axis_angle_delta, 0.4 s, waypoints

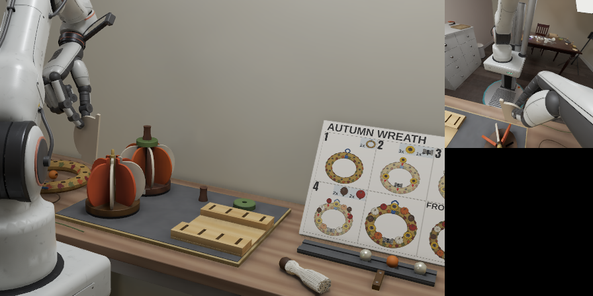R 498 230 1060, 4 -43 -90, -100 7 -7, 0, tips 21 57 176, 23 79 178, 10 63 89, -14 60 80, -31 60 72. Base. Camera -471 -625 1365, 86 43 -27, 46 -89 5

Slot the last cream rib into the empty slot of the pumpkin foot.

position: 0.9 4.3 -4.0; rotation: -0.24 0.00 0.97 19.9; thumb: 0.2 1.3 -0.4; index: 0.2 -1.3 -0.5; middle: 0.0 0.0 0.0; ring: 0.0 0.0 0.0; little: 0.1 0.0 0.0
base: 0.0 0.0 0.0
